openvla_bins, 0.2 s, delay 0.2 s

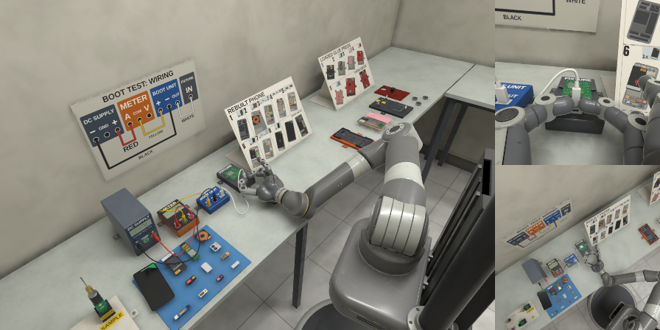R -5 51 1274, -72 -34 61, 69 -51 52, 4, tips 0 -17 159, 30 94 176, 0 11 160, -30 97 176. Base. Camera 1721, -6 -77 -63

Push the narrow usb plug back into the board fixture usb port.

126 129 132 128 128 128 0 128 128 128 128 128 128 128 128 128 128 128 128 128 128 128
